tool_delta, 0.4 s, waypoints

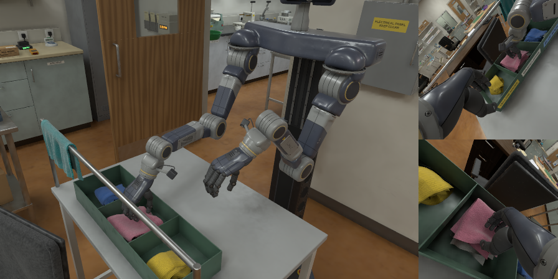R -203 723 821, 8 99 7, -72 10 -68, 33, tips 15 23 124, 21 71 125, 4 71 125, -13 71 121, -27 72 110. L 54 550 748, -9 100 -3, 95 9 31, 43, tips 15 -18 124, 21 -76 125, 4 -76 125, -12 -76 122, -27 -78 109. Base. Camera 794, 2 46 89, 100 -4 0

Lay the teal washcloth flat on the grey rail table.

R500499498500500500502t500498500i500502500m500502500r500502500l499503500 L500500500500500500501t500500500i500500500r500500500l500500500 B500500500
